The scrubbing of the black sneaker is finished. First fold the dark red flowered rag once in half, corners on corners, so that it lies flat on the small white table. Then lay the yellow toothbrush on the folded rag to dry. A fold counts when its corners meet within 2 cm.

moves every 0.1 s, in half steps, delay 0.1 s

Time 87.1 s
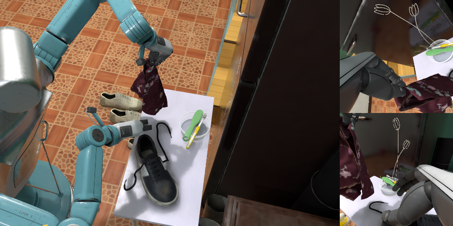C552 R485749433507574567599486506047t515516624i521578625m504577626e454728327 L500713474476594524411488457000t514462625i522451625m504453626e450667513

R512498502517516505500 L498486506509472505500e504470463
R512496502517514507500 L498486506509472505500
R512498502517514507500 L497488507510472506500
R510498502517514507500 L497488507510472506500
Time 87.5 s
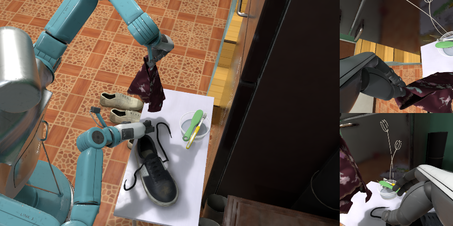C552 R488748433511566574599491493047t515516624i521578625m504577626e453734328 L499710475468592524422488439000t514462625i522451625m504453626e451662506

R509498504517514505500 L497488507509472505500
R511496504517514505500 L497486507509472505500
R509498504515514506500 L497488507509474505500e500480468
R508498501513512505500 L498490506507480505500e495476468
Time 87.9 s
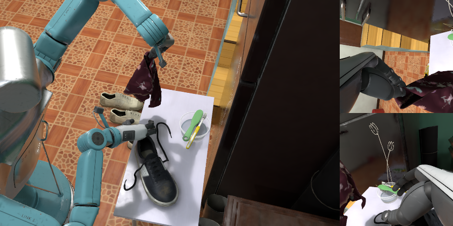C552 R491747434517557581598496482047t515516624i521578625m504577626e452739330 L498707477459588522436490423000t514462625i522451625m504453626e453659500

R506498502509508504500 L499492504506486502500e494482476
L499496502502492501500e498492489
hold
hold
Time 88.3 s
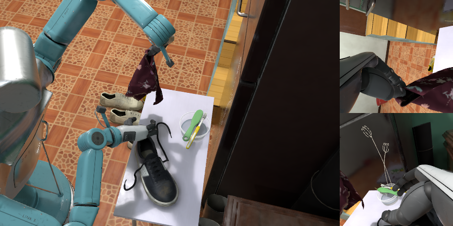C552 R492747435519553583597500478047t515516624i521578625m504577626e451741331 L498706477456587521444491418000t514462625i522451625m504453626e452657497

hold
hold
hold
hold
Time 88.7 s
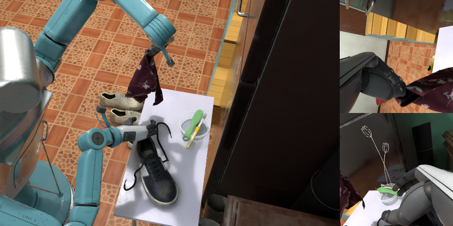C552 R492747435519553583597500478047t515516624i521578625m504577626e451741331 L498706477456587521444491418000t514462625i522451625m504453626e452657497

hold
hold
hold
hold
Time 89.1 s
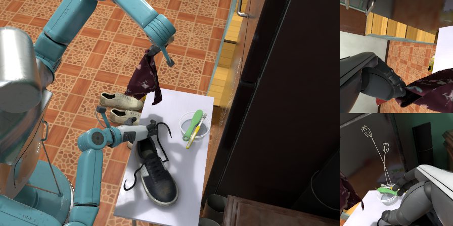C552 R492747435519553583597500478047t515516624i521578625m504577626e451741331 L498706477456587521444491418000t514462625i522451625m504453626e452657497

hold
hold
hold
hold
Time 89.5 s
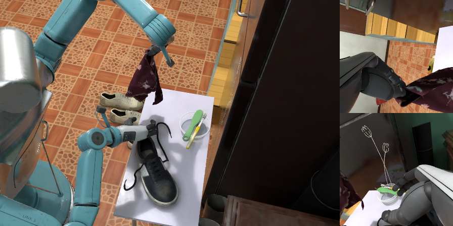C552 R492747435519553583597500478047t515516624i521578625m504577626e451741331 L498706477456587521444491418000t514462625i522451625m504453626e452657497

hold
hold
hold
hold
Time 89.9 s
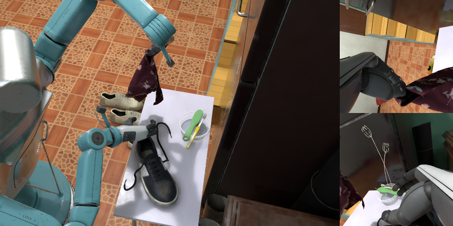C552 R492747435519553583597500478047t515516624i521578625m504577626e451741331 L498706477456587521444491418000t514462625i522451625m504453626e452657497

hold
hold
hold
hold
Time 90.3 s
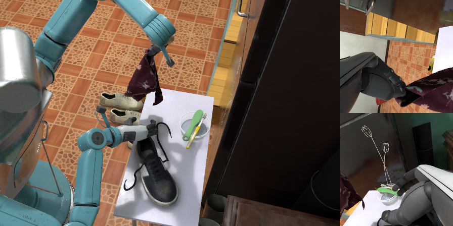C552 R492747435519553583597500478047t515516624i521578625m504577626e451741331 L498706477456587521444491418000t514462625i522451625m504453626e452657497

hold
hold
hold
hold
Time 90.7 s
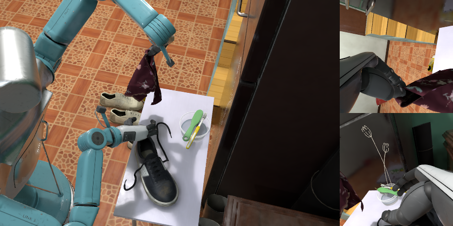C552 R492747435519553583597500478047t515516624i521578625m504577626e451741331 L498706477456587521444491418000t514462625i522451625m504453626e452657497

hold
hold
hold
hold
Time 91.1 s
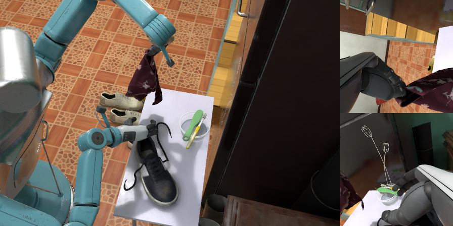C552 R492747435519553583597500478047t515516624i521578625m504577626e451741331 L498706477456587521444491418000t514462625i522451625m504453626e452657497

hold
hold
hold
R505504510505504504500t500502500i500499500m500499500e505492508
R508508523508508507500t501508499i500496500m500497499e512482520
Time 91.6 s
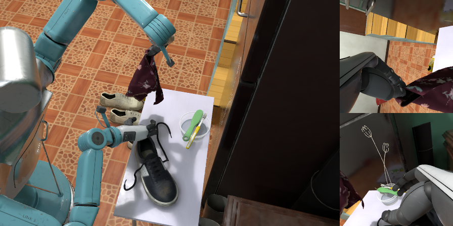C552 R492747435519553583597500478047t515516624i521578625m504577626e451741331 L498706477456587521444491418000t514462625i522451625m504453626e452657497

R510510534513512511500t500503500i500498500m500497500e521462530 L500500500
R514512540516516513500t500505500i500497500m500498500e524454537
R515514544516516515500t500511498i500493499m500496499e520462547
R514514546516516515500t500499500i500499500m500499500e514478553
